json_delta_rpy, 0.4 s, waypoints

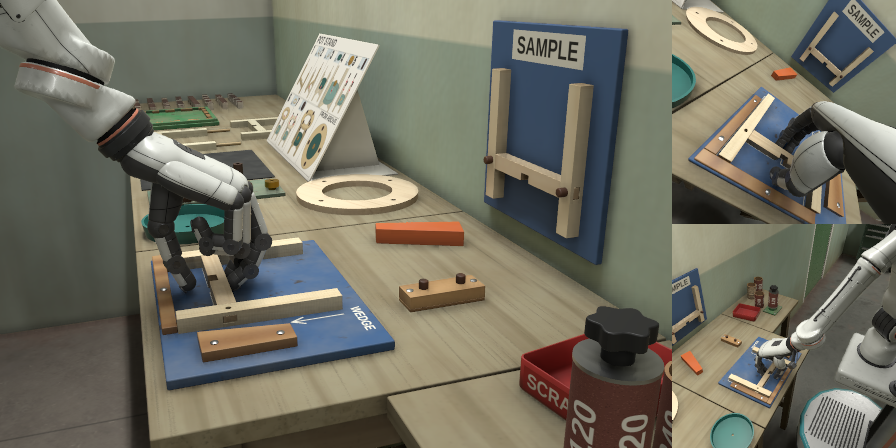R 433 302 28, 0 0 -100, 100 4 0, 35, tips 21 38 176, 33 94 179, 9 95 178, -14 57 94, -30 55 85. Base. Camera 394 -496 362, 23 91 -33, 97 -26 -2

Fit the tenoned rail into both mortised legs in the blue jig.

{"arm": {"position": {"x": 5.1, "y": 0.3, "z": 23.8}, "rotation": {"roll": -0.1, "pitch": 0.1, "yaw": 0.0}, "grip": 0.47, "thumb": {"thumb_x": -0.1, "thumb_y": -15.2, "thumb_z": 0.4}, "index": {"index_x": -0.1, "index_y": 17.0, "index_z": -1.3}, "middle": {"middle_x": 0.0, "middle_y": 17.1, "middle_z": -1.0}, "ring": {"ring_x": 0.0, "ring_y": 0.4, "ring_z": 0.0}, "little": {"little_x": 0.0, "little_y": 0.0, "little_z": -0.2}}, "base": {"forward": -0.1, "left": 0.0, "turn_left": 0.0}}
